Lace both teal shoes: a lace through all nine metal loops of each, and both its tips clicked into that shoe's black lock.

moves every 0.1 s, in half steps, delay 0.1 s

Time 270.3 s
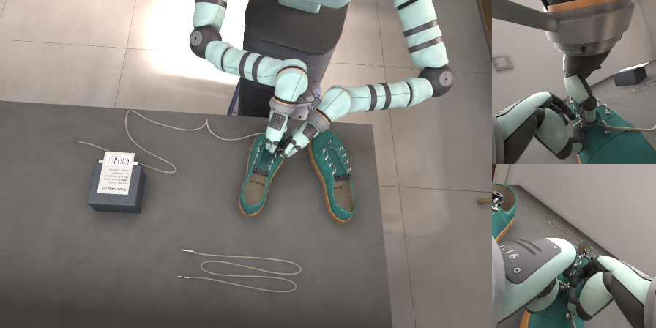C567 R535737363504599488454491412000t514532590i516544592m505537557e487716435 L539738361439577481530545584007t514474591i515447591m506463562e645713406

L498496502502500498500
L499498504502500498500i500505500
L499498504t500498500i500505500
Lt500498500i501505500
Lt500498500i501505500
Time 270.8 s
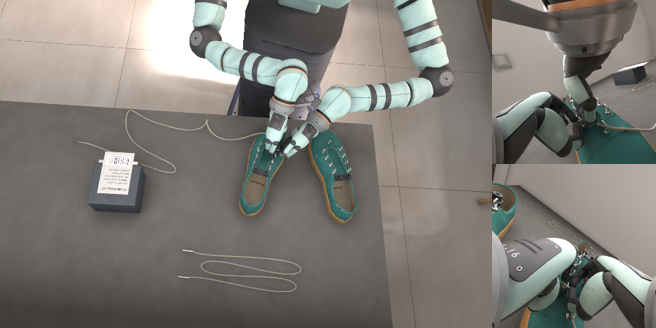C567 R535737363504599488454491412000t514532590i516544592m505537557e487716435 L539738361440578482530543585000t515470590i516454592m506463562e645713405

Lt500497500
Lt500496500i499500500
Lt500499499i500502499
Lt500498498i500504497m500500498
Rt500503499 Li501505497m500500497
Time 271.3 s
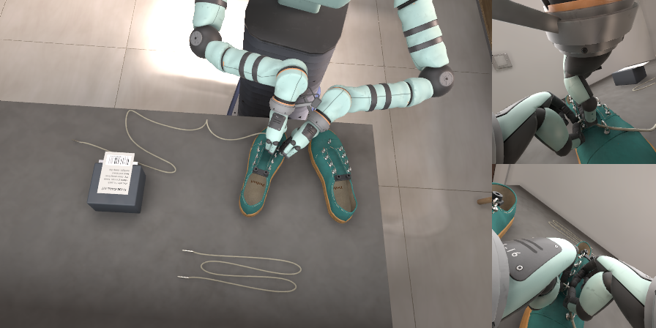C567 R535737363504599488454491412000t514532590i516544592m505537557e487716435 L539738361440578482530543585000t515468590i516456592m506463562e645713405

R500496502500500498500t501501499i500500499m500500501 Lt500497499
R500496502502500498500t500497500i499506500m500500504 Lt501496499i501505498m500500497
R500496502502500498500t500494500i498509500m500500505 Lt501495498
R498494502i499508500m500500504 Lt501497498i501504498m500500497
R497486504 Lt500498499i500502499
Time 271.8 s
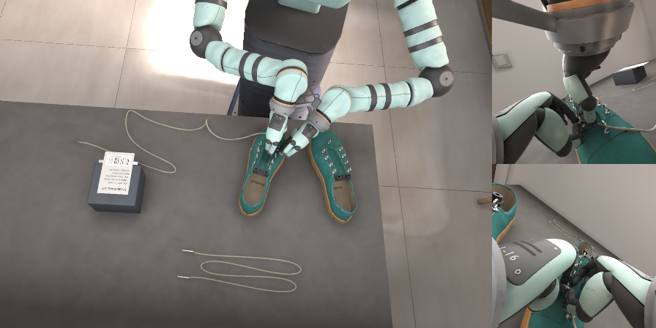C567 R535737363505599489454493412004t514527590i515551591m505537561e487716435 L539738361440578482530543585000t515469590i516457592m506463557e645713405

R499476506499500496500m500500501 L502496502
R506476503496500489500 L511498496
R509482497493500481500 L522498492498500498500m500500501
R511486496490498476500 L526494490495502493500
R511490496488498476500 L524490492490502488500e516470491
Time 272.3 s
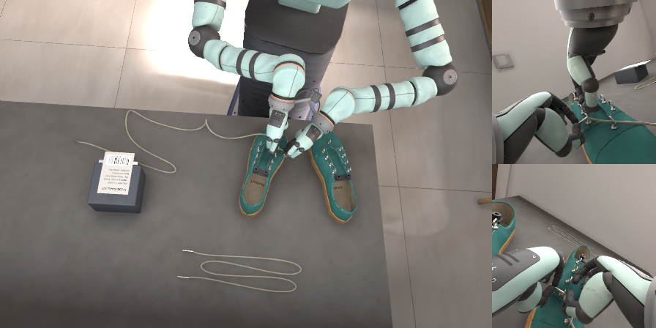C567 R537733363518597484453494412006t514526590i515553591m505537562e486716436 L543738359441579481532543584000t515469590i516457592m506463557e648710406

R511492496490498476500 L520484491485502481500
R511494496490498474500 L517480493482502477500
R511494496490498476500e482504511 L515480494482504477500
R511494498492498478500 L513480496484504477500
R504494499494498487500 L506486499490502486500
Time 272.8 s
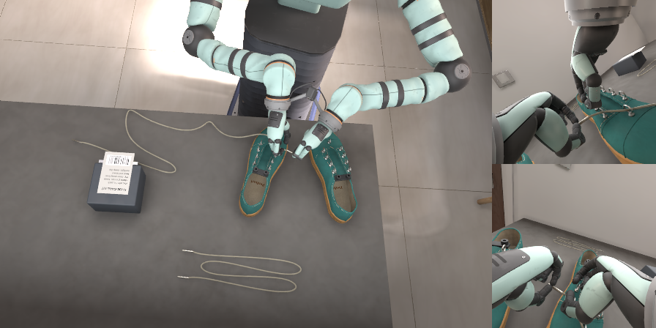C567 R541731360539589477454497411006t514526590i515553591m505537562e482718438 L548734356457585470543549576000t515469590i516457592m506463557e650701402

R500496502 L502494502497500495500
hold
hold
R508506499505504505500
R519512497509508508500e526484480
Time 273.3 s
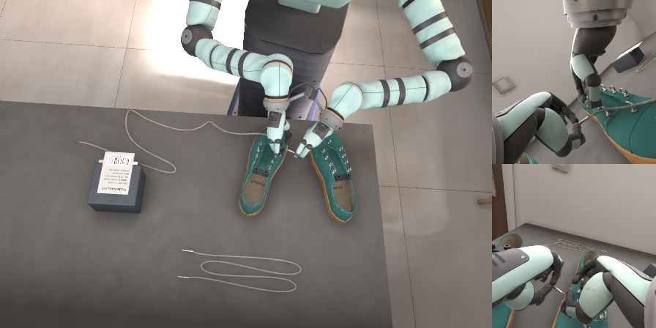C567 R542732360539589477453498412006t514526590i515553591m505537562e483719438 L549734356459586468544549575000t515469590i516457592m506463557e650701402

R519514497507506507500e517478481
R511514498503504505500t500503500i500498500e508484487
R504508499504502501500t500506500i500496500e503490492
R500502502504500499500t500505500i500496500
Ri500495500
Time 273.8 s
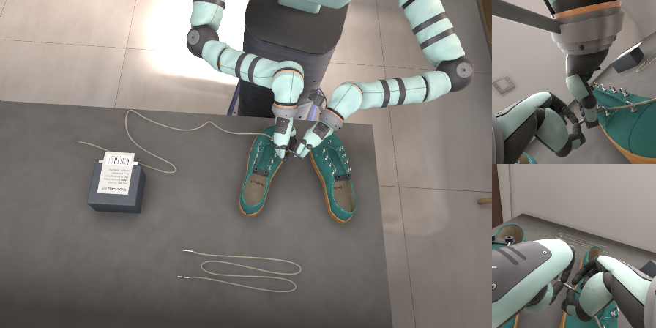C567 R545736359535591480450500413002t514529591i515550591m505537562e485715435 L549734356459586469544549575000t515469590i516457592m506463557e650701402

Rt500502500i500495500
Rt500502500i500495500
R498496502t500503500i500495500
Rt500501499i500499499
Rt501504497i501496497m500500499
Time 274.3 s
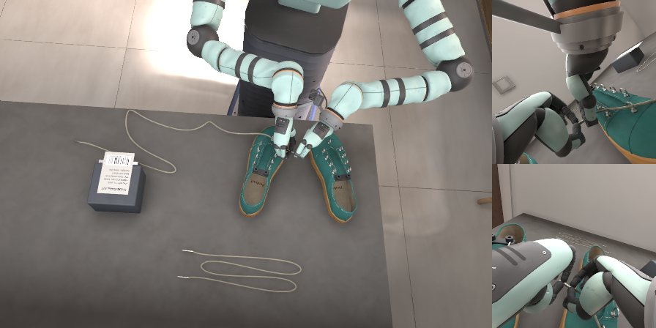C567 R545736359536591481450501413000t514532591i516545592m505537562e485715435 L549734356459586469544549575000t515469590i516457592m506463557e650701402

Rt501505497m500500497
hold
Rm500500497 Lt500498499
L500496502502500498500t500499500i500501500
Rm500500498 Lt500501500i500499500
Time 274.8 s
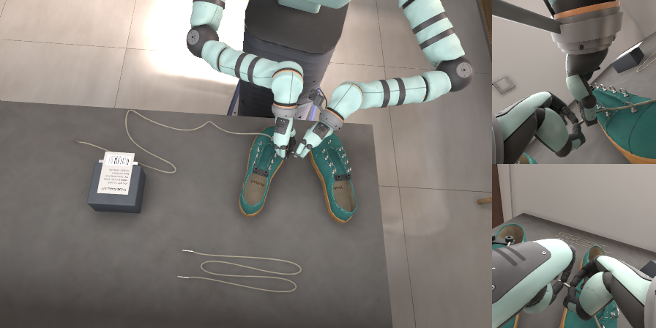C567 R545736359536591481450501413000t515532590i516544591m505537558e485715435 L549734356459586469545548575000t515469591i516457592m506463557e650701402

Rm500500498 L498498502502500498500t500502500
Rm500500498 L500496502t500503500i500498500
Rm500500498 L510488502t500503500i499496500
L520482501t500507501i499491500m500500502
Rm500500499 L529480495501502504500t500504500
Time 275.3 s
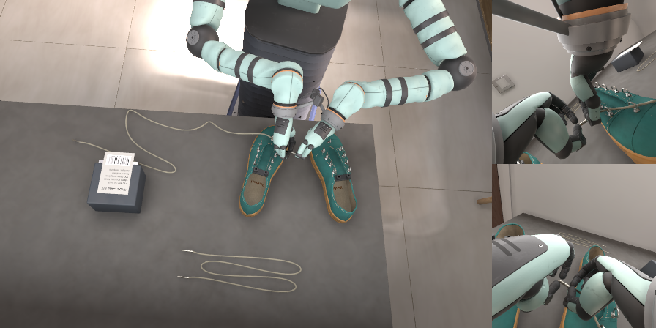C567 R545736359536591481450501413000t515533590i516544591m506537556e485715435 L551732356460587470545547576003t515473591i515452592m506463557e652698402

R499492504m500500499 L534482490505504507500t500501500
R499476504t500503499 L531488485505506509500m500500503
R498458502 L524494488503506509500m500500503
R498438502498500502500 L513496494
R497422504493500505500i500496499 L502498498502500500500
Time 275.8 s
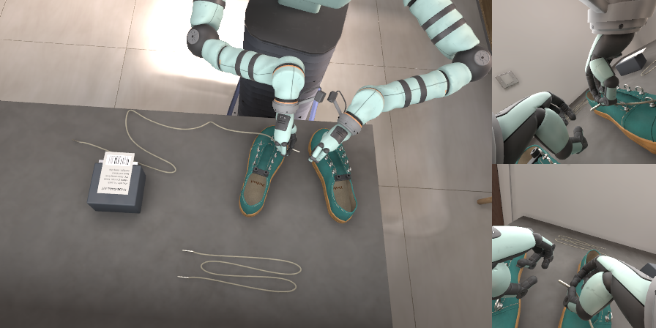C567 R545727359535591480450500413000t515533590i516544591m506537555e486712433 L558730353453585475545548576006t514474591i515447592m506463561e659694406

R495408505488498508500e501462480
R495398507484498511500e500456478
R493394507481498515500e504454478 L499496504
R493392507481498517500e506452479
R495392507481498517500e506448479
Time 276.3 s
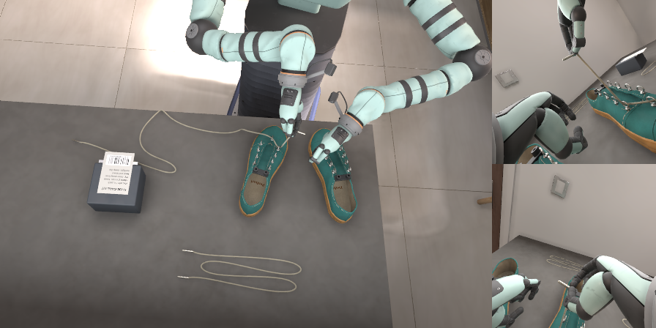C567 R543700359525591467453481414000t514532590i516544592m506537555e486701428 L558730353453585475545547576006t515474591i515447592m506463562e659693405

R495394507481498515500e505446481
R493392507481498515500e507444483
R493392507481498515500e507442485
R493392507481500515500e504440489
R493394507479500515500e504438490
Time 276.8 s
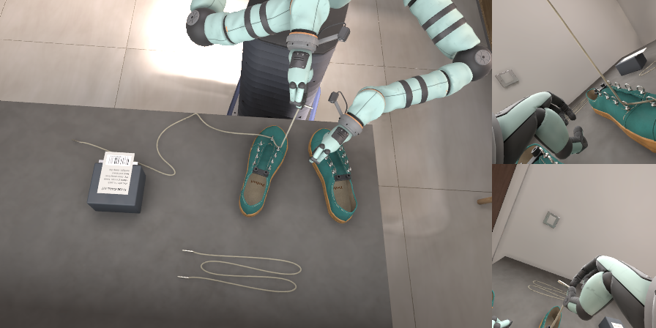C567 R541671360512586451459460418000t514532591i516544592m506537555e488685423 L558730353453585475545547576006t515474591i515447592m506463562e659693405

R493392507479498515500e499436494
R493392507481498515500e499434496
R493392507481498517500e500432498
R493394507479498515500e498434502
R493402507482498513500e497438506
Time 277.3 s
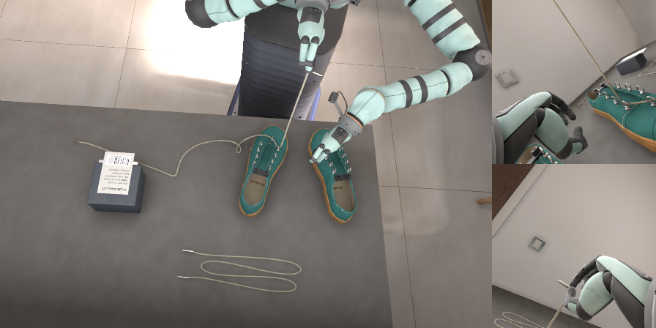C567 R539642360501577436468440427000t514532591i516544592m506537555e489667422 L558731353453585475545547576006t515474591i515447592m506463562e659694405

R492410509484498513500
R493426507486498512500
R495444505488498508500
R495468505
R497488504
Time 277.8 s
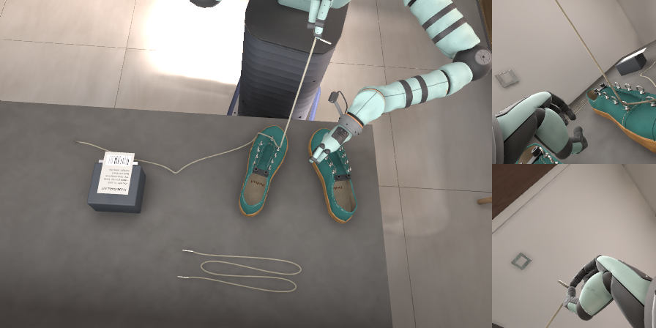C567 R538625361495570428475430433000t514532591i516544592m506537555e489656424 L558730353453585475545547576006t515474591i515447592m506463562e658693405

R499496504498500500500
R499498504
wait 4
R497498506
hold
hold
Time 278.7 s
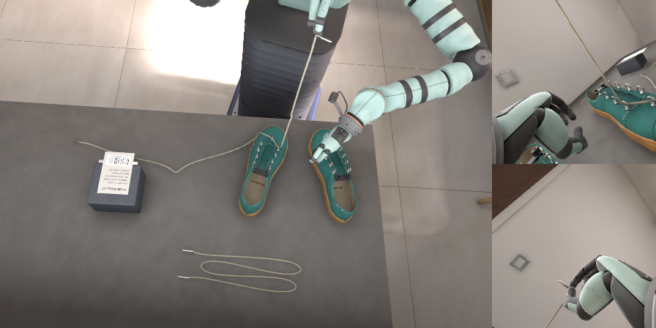C567 R538625361495569428475429434000t514532591i516544592m506537555e488656424 L558730353453585475545547576006t515474591i515447592m506463562e659693405

hold
R485504516511498498500
R469512527521494493500
R458516533528492491500e473510504
R451520536530490491500
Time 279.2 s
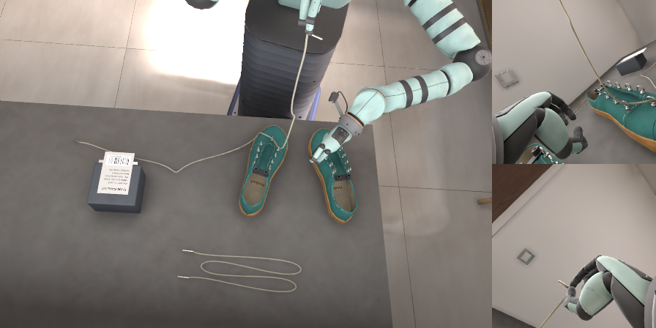C567 R534627364500576435475438426000t514532591i516544592m506537555e487658424 L558730353453585475545547576006t515474591i515447592m506463562e659693405

R449522540532490491500
R449522540534490490500
R451522538536490490500e441484522
R451522538536490490500e430472533
R449524540534490490500e429474539
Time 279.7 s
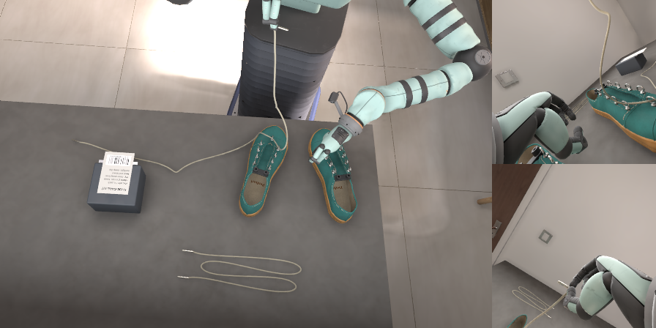C567 R520636376514593466479469407000t514532591i516544592m506537555e470657429 L558731353453585475545547576006t515474591i515447592m506463562e659693405

R449528540534490490500e435486538
R447540538534490490500
R447550538534490492500
R449566536530490493500
R452580532526492492500e453558526
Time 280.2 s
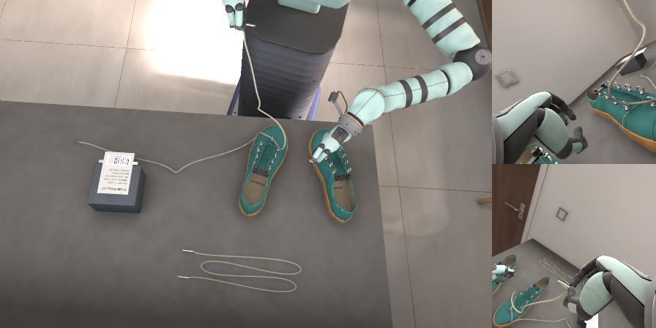C567 R506650387524597496487499401000t514532591i516544592m506537555e453659440 L558730353453585475545547576006t515474591i515447592m506463562e659693405

R459590526519494495500e462574522
R469596517511496498500e470584521
R477600506504500499500e481594517
R478600496e493602515
R479598482498502498500e510610510 L495496505498498502500
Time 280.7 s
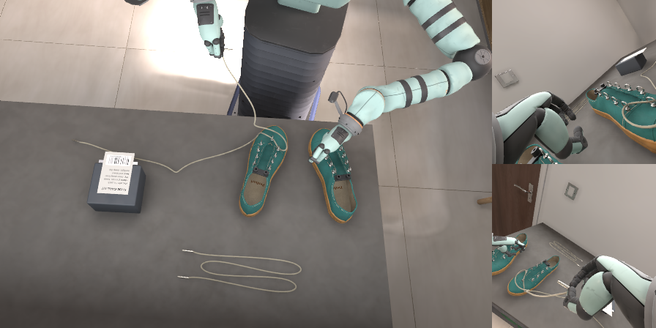C567 R497677390527596505489508401000t514532591i516544592m506537555e445683445 L558731353453585475545547576006t515474591i515447592m506463562e659693405

R481594468496504497500i501497498m500500501e525612508 L488494508496498501500
R481590454495506495500e540608503 L480496511494498499500
R481582444493506495500t501504498e553600501 L474494512492496499500
R483576434491506494500i501496497 L467492515490494500500
R484570428489508494500 L462492518490494500500e465530490
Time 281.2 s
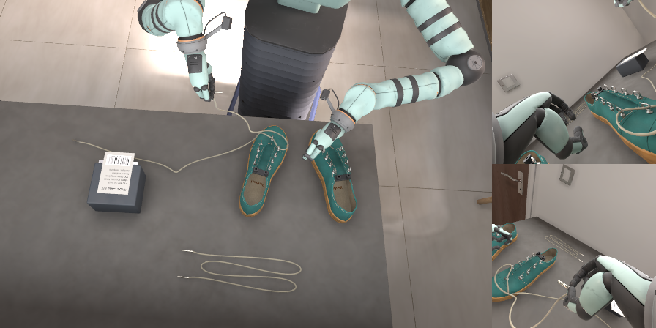C567 R493699378532595500486505401000t515532591i516544592m506537555e453706447 L553730355454583470543551575006t515474591i515447592m506463562e656698405

R483566424489508494500 L460496520490494498500e462530487
R484566424489508496500m500500499 L460496518490494498500e459534491
R488568425487508494500 L461496516490494500500e459536493
R497568435485510493500 L463496516488494500500e458532495
R527564470485512491500 L463498516490494500500
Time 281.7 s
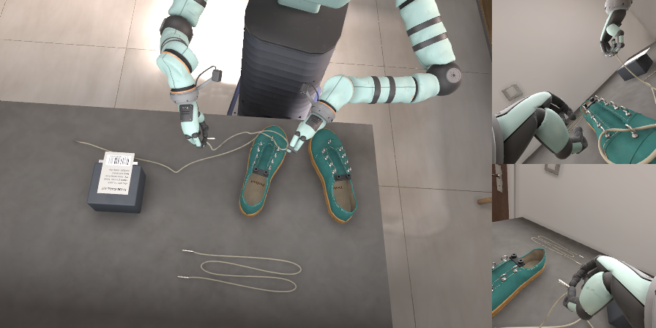C567 R489721355539591488478497402000t515533590i517544592m506537555e468721446 L541729359457580458538558571006t515474591i515447592m506463562e644708402

R559554512483512491500 L463498514490496500500
R574538541485510491500i500497498 L465500514490496498500
R580524552487508492500t500503499m500500501 L467500513492494499500
R578524542489506492500 L470500511492496501500
R571526522493506493500e526528525 L474502510494496499500
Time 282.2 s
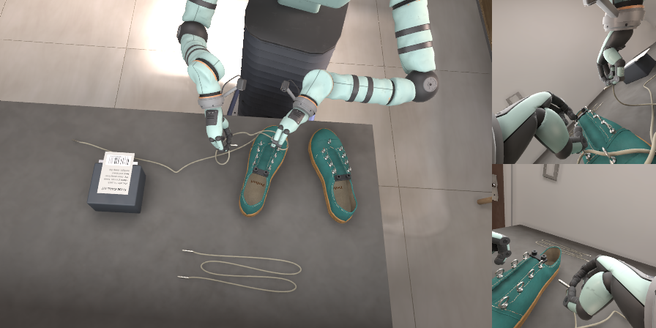C567 R508732363544586473469487406000t515533590i516544592m506537555e479737458 L532730361459576450536564568006t515474591i515447592m506463562e633716402

R558524506495504495500i500496498e507510509 L481502507496498499500
R541518497496502497500t500504498e506504501 L487500504496498499500
R521510497498500498500t501504498 L493498503
Rt501503499i501497498
Rm500500501
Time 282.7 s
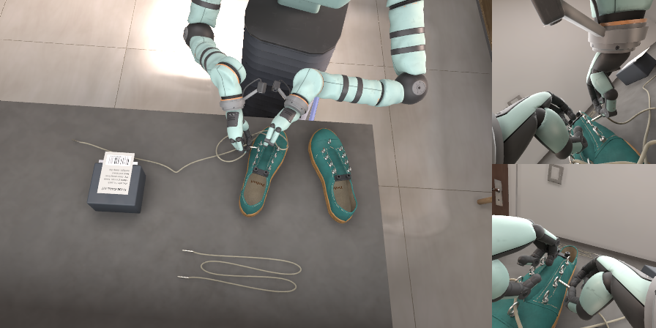C567 R517737363546584470467485407000t514533591i516544592m506537555e481738459 L529731362461575447535565567006t515474591i515447592m506463562e629718403

hold
L500496502
hold
R500496500
R502496500 L502496502
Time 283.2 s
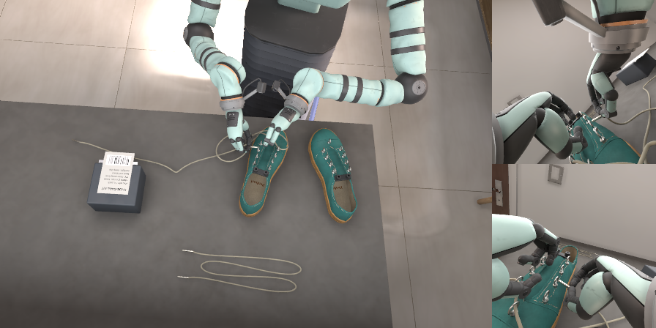C567 R517737363546584470467485407000t515533591i516544592m506537556e481738459 L529730362461575447535565567006t515474591i515447592m506463562e629718402

hold
hold
hold
R500500502 L496502497505498495500
R502502500 L491506492512494490500e478490488
R509500497e499496494 L487508492514494490500e472490487
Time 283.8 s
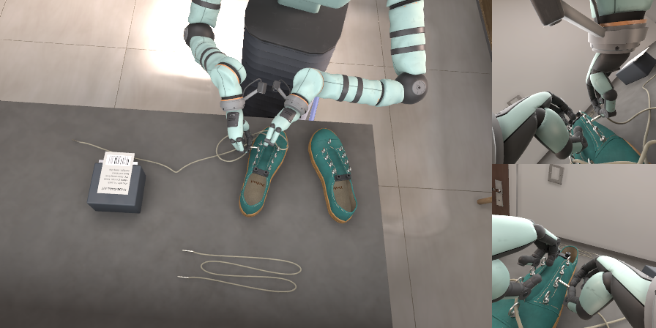C567 R517737363546584470467485407000t515533591i516544592m506537556e481738459 L528731361463578449536562570006t515474591i515447592m506463562e627717401

R517494497e496490489 L490512490512494490500e473494491
R521490497e496488487 L493510493507496493500
R521490497e496490487 L495508495503498496500
Re497494491 L498504498
hold
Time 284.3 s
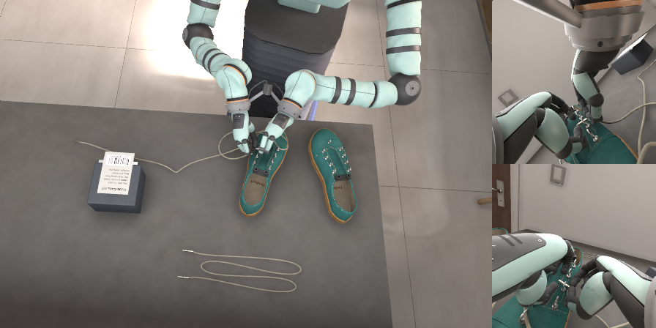C567 R522736361546584470467485407000t515533591i516544592m506537556e480736457 L526735359470583454536555575006t515474591i515447592m506463562e623717400

hold
R502496502
hold
Lt500498500i500503500
L500496502502500500500t500496500i500506500
L500496502504498499500
